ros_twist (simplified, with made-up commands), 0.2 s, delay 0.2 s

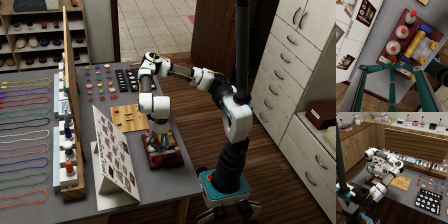R 482 51 98, 0 1 -100, -100 0 0, 0, tips 0 -7 198, 4 3 199, -4 3 199. Base. Camera 758 982 1228, -23 -71 -67, -96 26 6

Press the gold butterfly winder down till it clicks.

twist: {linear: {x: 0.003, y: 0.002, z: 0.017}, angular: {x: 0.01, y: 0.00, z: 0.00}}
gripper: {position: 0.012}
thumb: {thumb_x: 0.000, thumb_y: -0.125, thumb_z: 0.057}
index: {index_x: 0.147, index_y: 0.085, index_z: 0.087}
middle: {middle_x: -0.147, middle_y: 0.087, middle_z: 0.092}
cmd_vel: {linear: {x: 0.000, y: 0.000}, angular: {z: 0.00}}
